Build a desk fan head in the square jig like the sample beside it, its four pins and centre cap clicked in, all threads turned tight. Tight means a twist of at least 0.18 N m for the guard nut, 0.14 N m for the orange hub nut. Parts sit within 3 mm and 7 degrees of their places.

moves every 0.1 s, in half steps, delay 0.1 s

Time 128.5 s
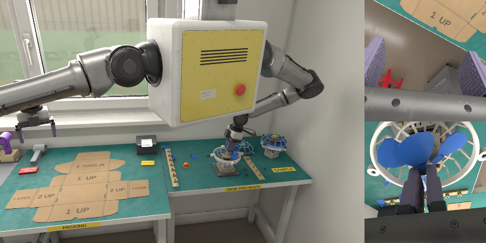C525 R564662528480598497515500401008e639570515 L368612454500600500587500550094e379554374

R500518500504500501500
R499520498
R499516498
hold
hold
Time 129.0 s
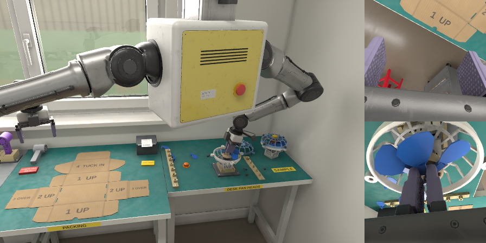C525 R564666527479598499515502401008e639573514 L368612454500600500587500550094e379554374

hold
R500500500500500500507
hold
hold
hold
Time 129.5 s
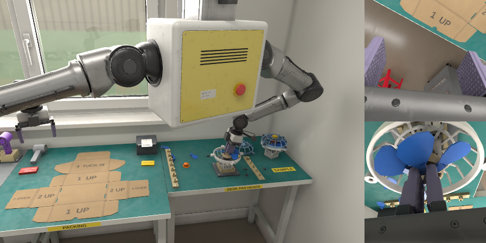C525 R564666528479598499515502401008e639573514 L368612454500600500587500550094e379554374

hold
hold
hold
hold
R494480502500498500500
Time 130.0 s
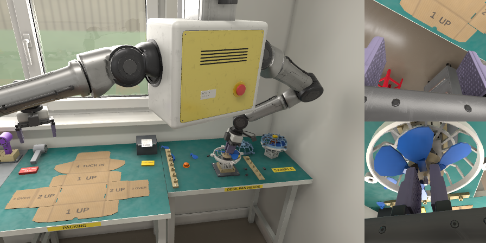C525 R564666527479598499515502401015e639573514 L368612454500600500587500550094e379554374

R485462505498490501500
R455470516495464504500
R422490526490438507500
R399498531488424514500
R391498533487416519500e418566548
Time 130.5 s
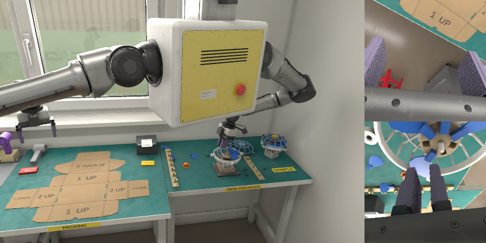C525 R552660531478597487546498411015e634576518 L368612454500600500587500550094e379554374

R389498533489414524500e407562551
R389496533490416530500
R390498531490420534500
R391504533491422538500
R395526534492426542500
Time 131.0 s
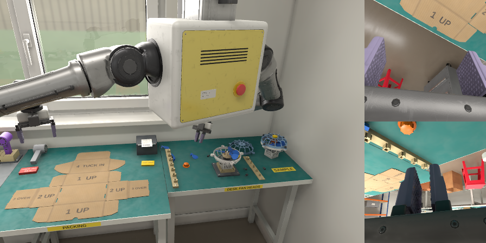C525 R522660540475587457594512469015e609593531 L368612454500600500587500550094e379554374

R402548529492432544500
R419566522493446540500
R439574518495460531500
R462560513498474521500
R480540508500486513500
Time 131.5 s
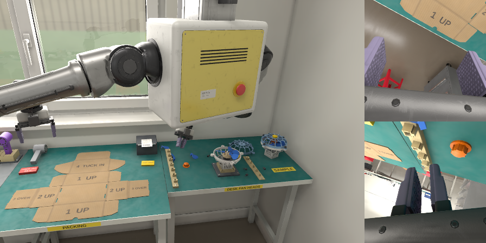C525 R499675547473574438588545516015e575604535 L368612454500600500587500550094e379554374

R493522506502494506500
hold
hold
hold
hold
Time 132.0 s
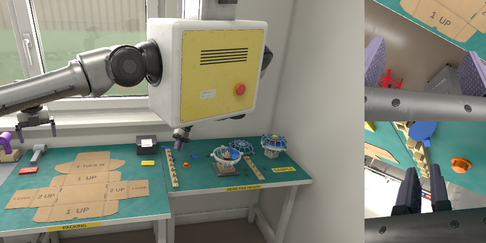C525 R497678548473573437585549520015e567606534 L368612454500600500587500550094e379554374

R498516492500498500500
R495532485501494502500
R492540480501494504500
R492536480501496504500
R493528483
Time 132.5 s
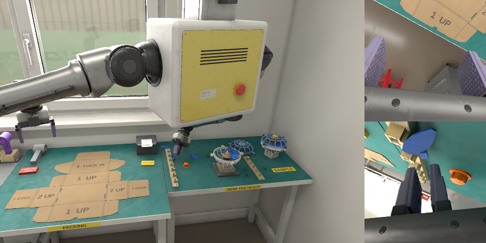C525 R496685545474572436583550523015e563607532 L368612454500600500587500550094e379554374

R493520485
R496510493
R499504498
hold
R500500500500500500492
hold
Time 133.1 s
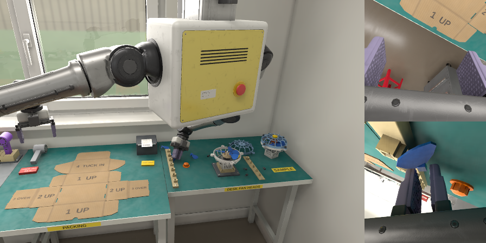C525 R495689543474572436583551523015e560609530 L368612454500600500587500550094e379554374

hold
hold
hold
hold
R504478499499500498497
R512454498
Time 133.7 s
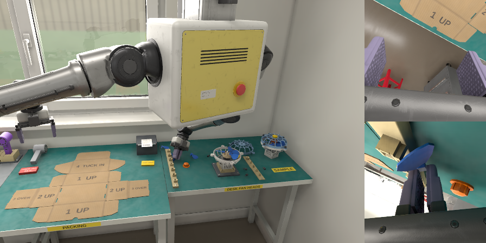C525 R495689542474572436583551523008e560609530 L368612454500600500587500550094e379554374

R534430496502498493500
R553414490503496489500e595468526
R567406486502496487500
R575406486501496483500
R588424482504496480500
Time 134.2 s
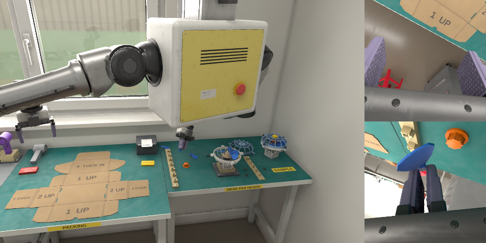C525 R505669540481576437586544526008e581603535 L368612454500600500587500550094e379554374

R604442479506496477500
R618466477505494474500
R623486478504494472500
R622498476504494472500
R622500476505494474500
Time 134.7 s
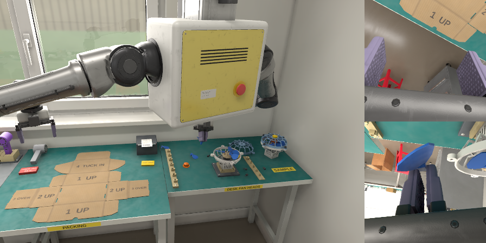C525 R534656535501581441592522531008e605590535 L368612454500600500587500550094e379554374

R616500477505494474500
R601504482506494477500
R563516487504496484500
R527526494
R504520499
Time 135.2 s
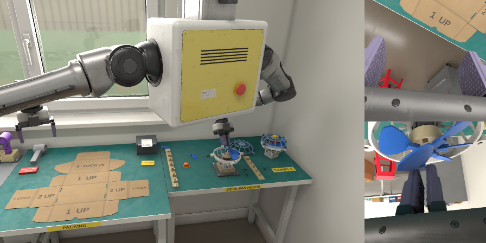C525 R562657529521581446593500536008e620581532 L369612454500600500587500550094e379554374

hold
R501500502
hold
hold
hold
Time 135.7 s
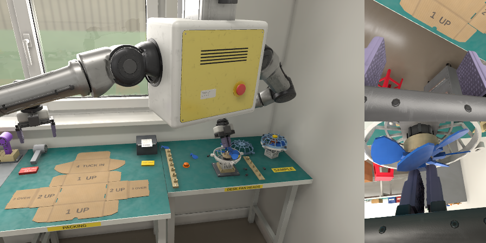C525 R562660529521581445593500536008e619582531 L368612454500600500587500550094e379554374

R500508500494500500500
R500514500488502502500
R498518501492502500500
R500516500
R500510500
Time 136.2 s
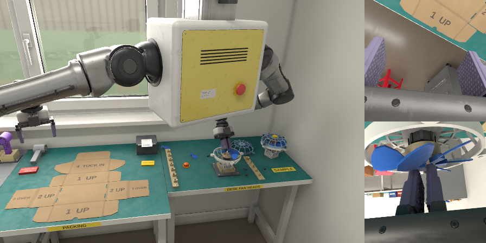C525 R562663529521578441593502536008e618584531 L368612454500600500587500550094e379554374

hold
hold
hold
R500500500500500500507
hold
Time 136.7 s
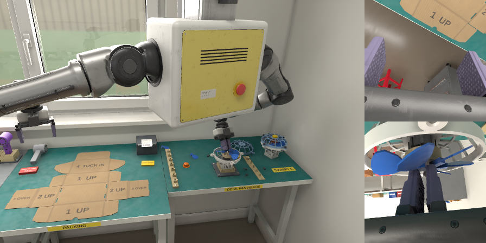C525 R562664529521578441593502536008e617584531 L368612454500600500587500550094e379554374

hold
hold
hold
hold
hold
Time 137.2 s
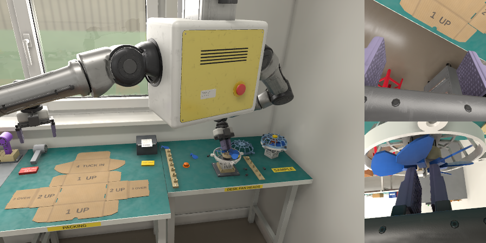C525 R562664529521578441593502536015e617584531 L368612454500600500587500550094e379554374

hold
R499480502
R492464507499496502500
R467472529499488511500
R438488550498480521500
R418498562497476526500
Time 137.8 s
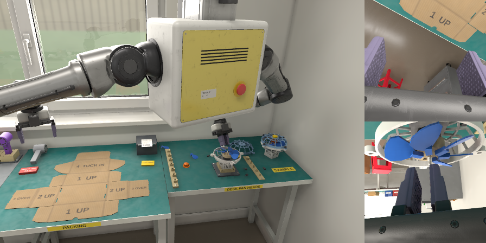C525 R557659533520579442591508541015e616583533 L369612454500600500587500550094e379554374

R414502568498474528500
R414508570498472528500e420522532
R416516569498472528500
R419536564499472525500
R429556557501476523500
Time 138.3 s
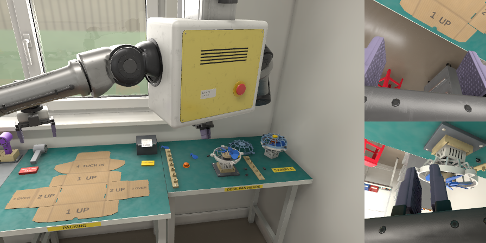C525 R534661552513582444572531562015e596590541 L368612454500600500587500550094e379554374

R442568545501480518500
R457568536502484514500
R471554523502490508500
R485538513502494506500
R495520506
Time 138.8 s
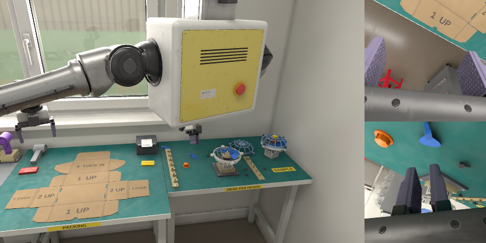C525 R521677562511583446557540572015e572597542 L368612454500600500587500550094e379554374

hold
hold
hold
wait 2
R502518493
R502536487502502499500
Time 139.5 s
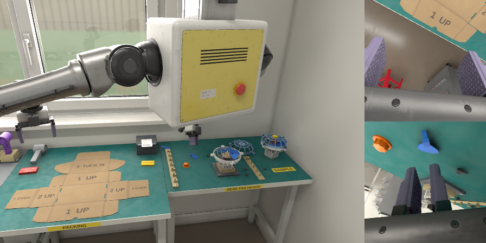C525 R521678562510584446556540572015e570598542 L368612454500600500587500550094e379554374

R502542480
R503538482502502501500
R504532486
R503524489
R500512492
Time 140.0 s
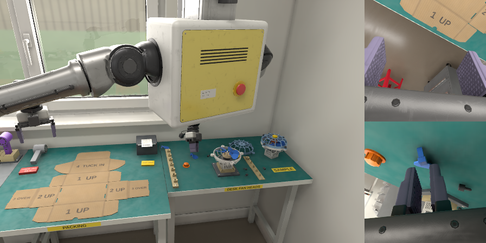C525 R522688558509584447557539572015e568602538 L368612454500600500587500550094e379554374

hold
hold
R501500502500500500492
R500500500
hold
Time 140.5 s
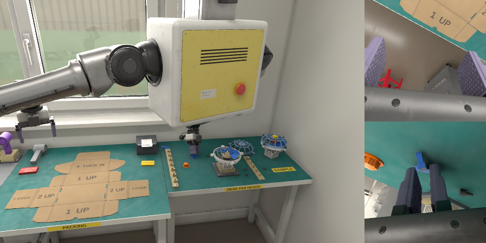C525 R522689558509584447557539572015e567603537 L368612454500600500587500550094e379554374

hold
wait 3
R500500500500500500497
hold
hold
R503478497499502498500
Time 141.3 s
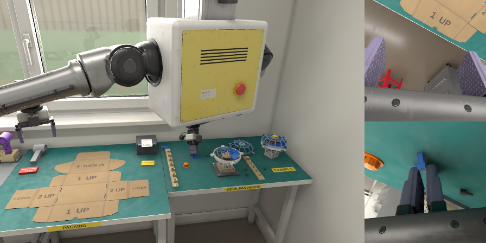C525 R522689557509584447557539572008e567603537 L368612454500600500587500550094e379554374

R510450491499506496500
R525424480498516494500e589474513
R538406466497526490500e610464511
R551398453495532485500
R559402445493538483500
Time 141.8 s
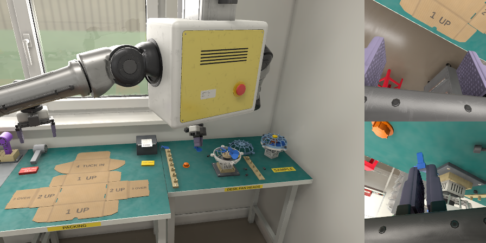C525 R528671552507583445569536563008e585597539 L368612454500600500587500550094e379554374

R570422433492544480500
R581444421488552474500
R587472415487556471500
R589490415486558469500
R586496418484554469500
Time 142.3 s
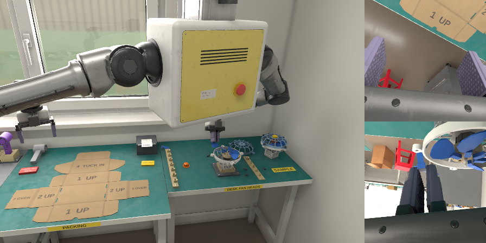C525 R548656532498578438596520522008e614586533 L368612454500600500587500550094e379554374

R577500429486546473500
R549514454490530482500
R521526479495512491500
R503522495
R500508500500500500500
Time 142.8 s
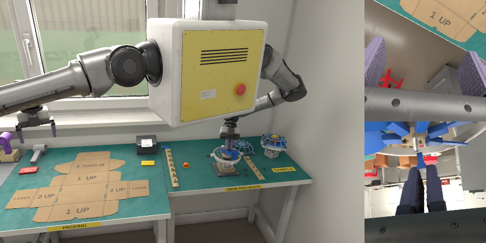C525 R562659519492573432600503492008e628578525 L368612454500600500587500550094e379554374

hold
hold
R498508501499502496500
R498516501498502492500
R498518499
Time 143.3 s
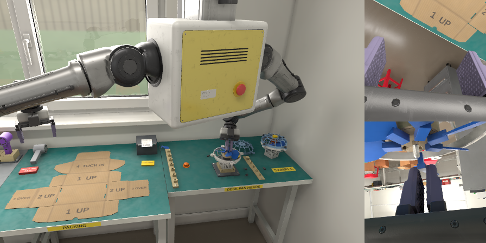C525 R562661519493573432600501491008e627579525 L368612454500600500587500550094e379554374

R500516500499500498500
hold
hold
R500500500
hold
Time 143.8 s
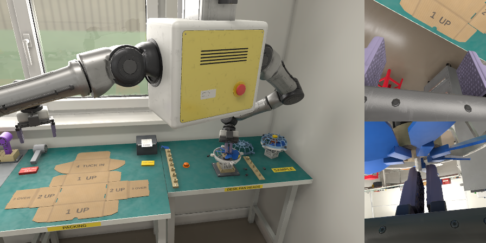C525 R562663519494573432600499491008e626581525 L368612454500600500587500550094e379554374

hold
R500500500500500500507
hold
hold
hold
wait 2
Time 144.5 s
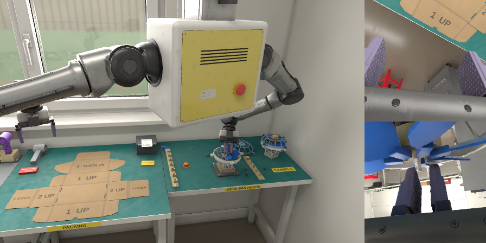C525 R562663519494573432600499491015e626581525 L368612454500600500587500550094e379554374

hold
hold
R497480503501500502500
R486462510504496507503
R457472532515486523500
R424492552526476538500
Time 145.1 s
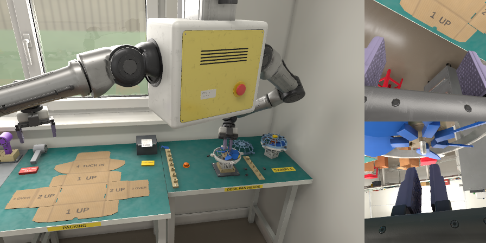C525 R560658521493575434600504494015e627579526 L368612454500600500587500550094e379554374

R401502565535468546500e460526520
R397502573540464549500
R397502575542462548500
R397502573545462545500
R395502574548462542500
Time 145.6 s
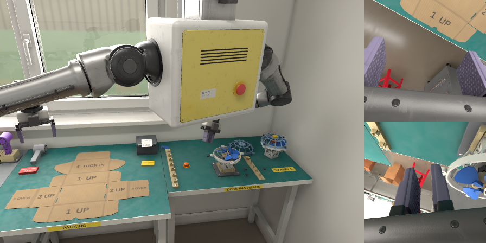C525 R533659540475587457585541533018e616586531 L368612454500600500587500550094e379554374

R395500574549462537500
R397500573550460535500
R397502573553460532500
R397508575555462529500
R399518572556462525500
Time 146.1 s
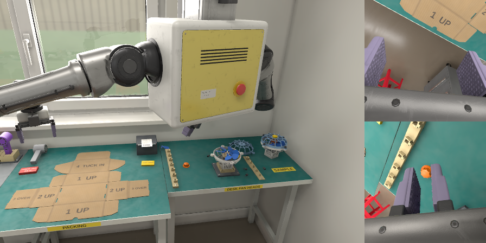C525 R505659560456589487550537579018e600594535 L368612454500600500587500550094e379554374

R409540565553466522500
R417562558549470517500
R435578547541476513500
R448580536532482509500
R468564524523490506500
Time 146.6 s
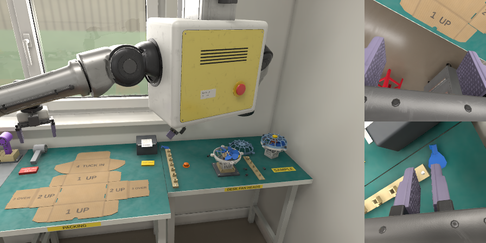C525 R483673576442581509520503598018e577602536 L368612454500600500587500550094e379554374

R482542516513494502500
R496524507506498500500
hold
hold
hold
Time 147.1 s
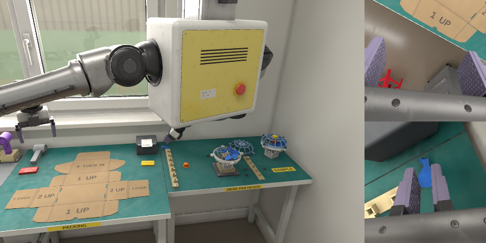C525 R479681579440579514516495599018e568605534 L368612454500600500587500550094e379554374

R486512502501500502500
R472524504502500501500
R466530504502500501500
R470530505502500501500
R479524506
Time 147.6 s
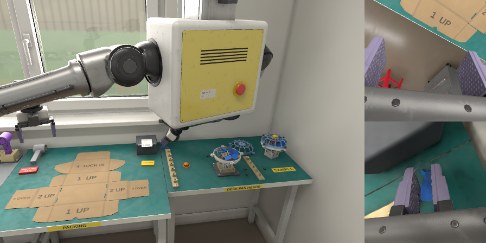C525 R473686580439578515516494599018e560607533 L368612454500600500587500550094e379554374

R485518505
R490512503
hold
hold
R502498499500500500497
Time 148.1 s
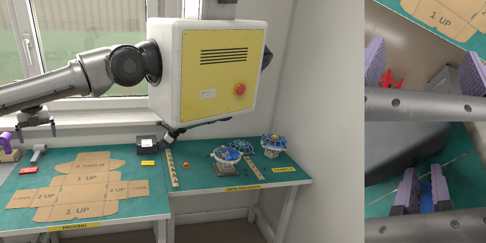C525 R470690580439578515516493598018e551607531 L368612454500600500587500550094e379554374

hold
hold
hold
R500500500500500500497
hold
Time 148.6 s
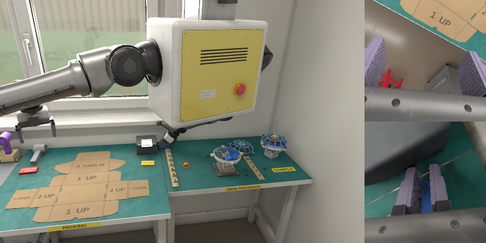C525 R471689580439578515516493598012e552607531 L368612454500600500587500550094e379554374

R500502500500500500497
hold
hold
hold
R502486501499504498500
R508474500499510498500
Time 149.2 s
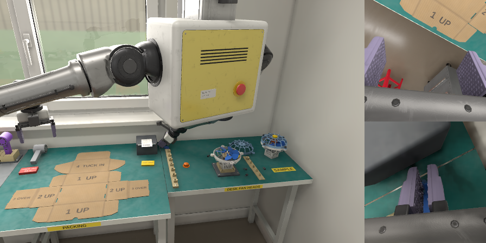C525 R471689580439578515516493598010e552607531 L368612454500600500587500550094e379554374

R523480501496522495500
R539494499493538492500e544520480
R550498500493552490500
R559498501493560492500
R564496506498568494500
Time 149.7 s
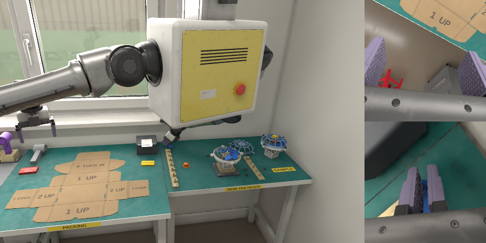C525 R478685580450582527542496591010e563610528 L368612454500600500587500550094e379554374

R568496504503574497500
R569496500507572502500
R565496501510566505500
R549496502510552505500
R529498500507534504500
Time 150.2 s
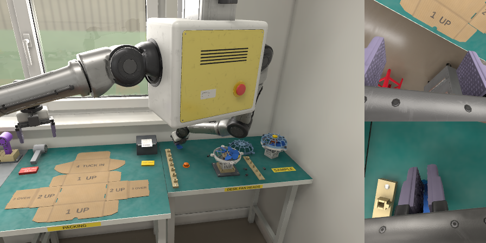C525 R497684581477581553588494548010e570620511 L368612454500600500587500550094e379554374

R513500500503516503500
R504500501
hold
R499500498502500499500
hold
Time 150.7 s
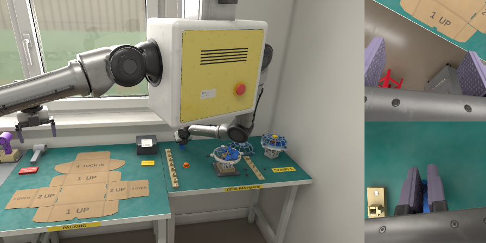C525 R501684581484579559594495533010e570622506 L368612454500600500587500550094e379554374

hold
R500512500498500507500
R500524500496500514500
R499526498497500511500
R499522498
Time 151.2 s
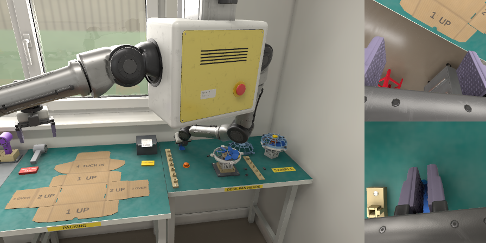C525 R501686581480578559595500532010e570622505 L368612454500600500587500550094e379554374

R499512498
R500504500
hold
hold
R500500500500500500508
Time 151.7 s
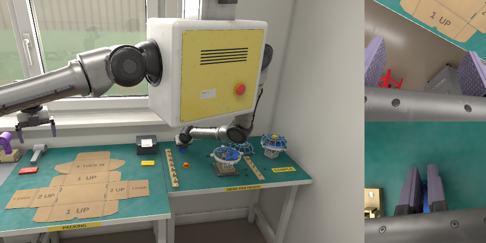C525 R501689580478578558595502533010e569622505 L368612454500600500587500550094e379554374

hold
hold
hold
hold
hold
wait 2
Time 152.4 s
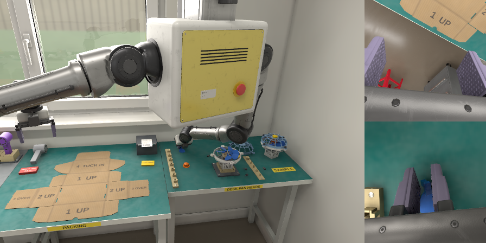C525 R501689580478578558595502532018e569622505 L368612454500600500587500550094e379554374

R502478499497498503500
R505458496490494509497
R516464489480488523500
R522482483471482534500
R523488480466480540500
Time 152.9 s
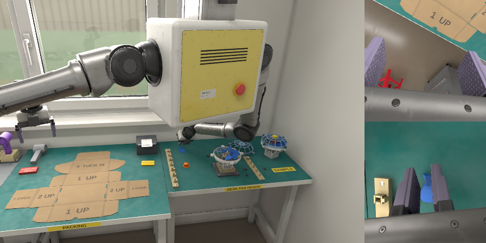C525 R503683579466581548591517537018e577621507 L368612454500600500587500550094e379554374

R520488483469482536500e572456551
R517490488476486530500e556460546
R511494495487492519500e531474528
hold
R498500499499500502500
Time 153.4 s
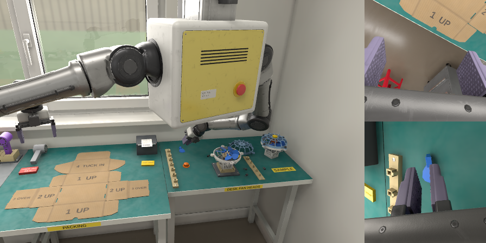C525 R507681575441576526578546541015e593612517 L368612454500600500587500550094e379554374

hold
hold
hold
hold
R490512509
R483526520
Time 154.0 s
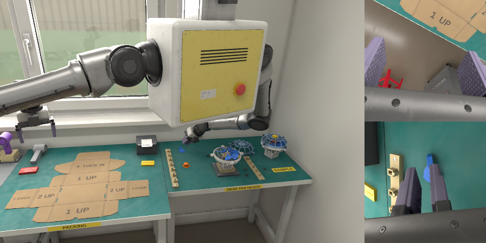C525 R507681575441576526578547541015e593612517 L368612454500600500587500550094e379554374

R477530521
R479530519
R483526513
R486518508
R493510504
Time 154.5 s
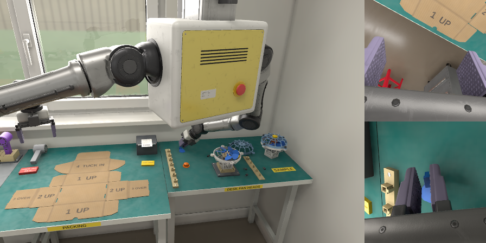C525 R502688580440576526578547541015e583613521 L368612454500600500587500550094e379554374

hold
hold
R500500500502500499492
hold
hold
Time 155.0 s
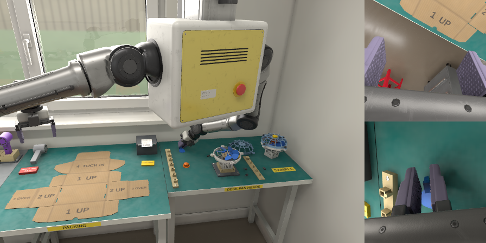C525 R501689581441576526578547541015e581613521 L368612454500600500587500550094e379554374

hold
R502500499500500500497
hold
R500500500
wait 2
R503480497498502499500
R508456493495506497500
